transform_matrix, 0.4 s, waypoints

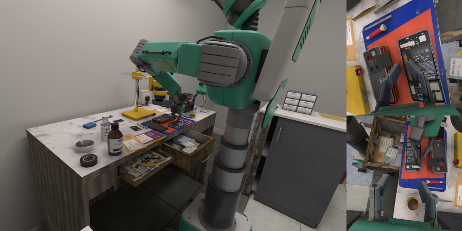R 365 -291 130, 3 52 -85, 100 -6 0, 69. L 432 -162 30, 29 -36 -89, -95 -3 -30, 18. Base. Camera -169 743 419, 54 -78 -32, -80 -59 10
right matrix: 0.047 0.998 0.032 0.365 0.850 -0.056 0.524 -0.291 0.525 0.002 -0.851 0.130; gripper: 0.069
left matrix: -0.078 -0.953 0.293 0.432 -0.933 -0.033 -0.358 -0.162 0.351 -0.302 -0.887 0.030; gripper: 0.018
base: 0.000 0.000 0.000

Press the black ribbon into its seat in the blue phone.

right matrix: 0.046 0.998 0.032 0.365 0.850 -0.056 0.525 -0.291 0.525 0.003 -0.851 0.130
left matrix: -0.078 -0.952 0.297 0.432 -0.933 -0.035 -0.358 -0.162 0.351 -0.305 -0.885 0.026
